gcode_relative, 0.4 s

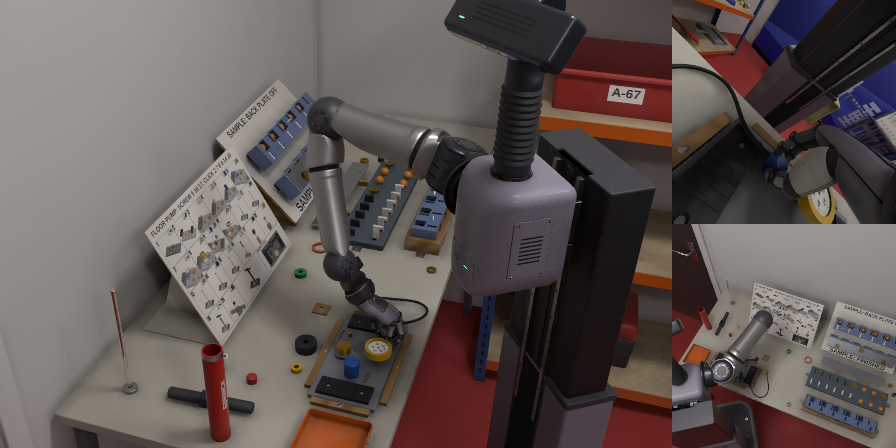R 184 -189 31, -3 -2 -100, -77 64 1, 13, tips 15 26 104, 21 52 104, 5 52 103, -8 36 47. Base. Camera 654 1021 1126, -24 -81 -53, -96 28 0

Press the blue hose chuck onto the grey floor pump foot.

G91 G1 X0.4 Y-0.3 Z12.1 A0.0 B0.0 C0.0 S0.0
